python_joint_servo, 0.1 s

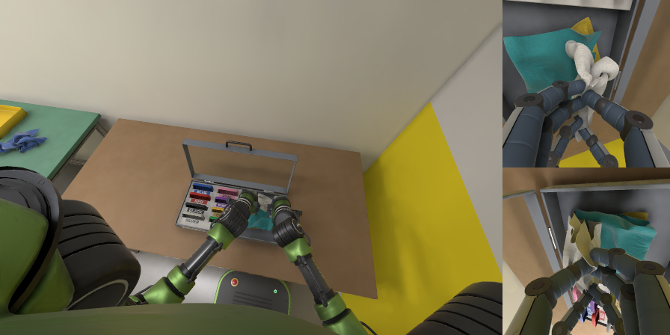R joints -37 -19 111 -38 -37 -123, 428 -13 963, 35 23 -91, -93 -2 -37, 0, tips 0 0 144, 12 13 143, -12 9 150. L joints -29 -23 113 -30 -33 -132, 428 57 962, 35 -22 -91, 93 -1 36, 0, tips 0 4 143, 12 -9 145, -12 -6 148. Torso joints 793. Base. Camera 99 13 1784, 52 10 -85, 19 -98 0
right.servo_j([-0.650, -0.336, 1.933, -0.660, -0.653, -2.142])
right.gripper.move(0.000)
right.move_thumb(0.000, 0.000, 0.144)
right.move_index(0.012, 0.013, 0.143)
right.move_middle(-0.012, 0.009, 0.150)
left.servo_j([-0.511, -0.398, 1.979, -0.523, -0.577, -2.312])
left.gripper.move(0.000)
left.move_thumb(0.000, 0.004, 0.143)
left.move_index(0.012, -0.009, 0.145)
left.move_middle(-0.012, -0.006, 0.148)
torso.move(0.793)
base.move(0.000, 0.000, 0.000)

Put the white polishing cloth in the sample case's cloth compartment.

right.servo_j([-0.681, -0.361, 1.912, -0.729, -0.639, -2.054])
right.move_thumb(0.000, 0.025, 0.127)
right.move_index(0.012, 0.002, 0.139)
right.move_middle(-0.012, -0.022, 0.133)
left.servo_j([-0.541, -0.424, 1.958, -0.602, -0.554, -2.218])
left.move_thumb(0.000, -0.020, 0.128)
left.move_index(0.012, 0.008, 0.136)
left.move_middle(-0.012, 0.021, 0.132)
